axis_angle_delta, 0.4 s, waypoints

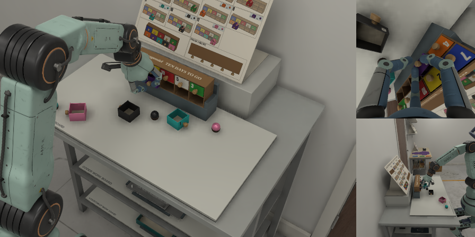R 497 105 886, 43 5 -90, 90 8 43, 21, tips 0 -16 146, 18 9 146, -18 9 147. Base. Camera -250 -589 1732, 57 43 -70, 63 -78 3

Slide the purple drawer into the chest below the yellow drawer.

position: -0.9 0.0 0.0; gripper: 2.3; thumb: 0.0 -0.3 0.1; index: -0.1 0.1 0.0; middle: 0.1 0.1 0.0
base: 0.0 0.0 0.0
